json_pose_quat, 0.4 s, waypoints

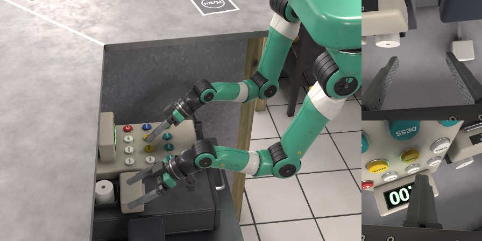R 468 -58 1003, 79 23 -57, 3 91 41, 0. L 535 200 1031, 84 0 -54, 0 100 0, 80. Camera 510 1126 2066, -10 -76 -64, -99 12 0
{"right": {"position": [0.468, -0.058, 1.003], "rotation": [0.426, 0.106, 0.880, 0.183], "gripper": 0.000}, "left": {"position": [0.535, 0.200, 1.031], "rotation": [0.479, 0.000, 0.878, 0.000], "gripper": 0.080}}

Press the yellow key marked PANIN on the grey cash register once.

{"right": {"position": [0.467, -0.061, 0.986], "rotation": [0.426, 0.105, 0.880, 0.183]}}
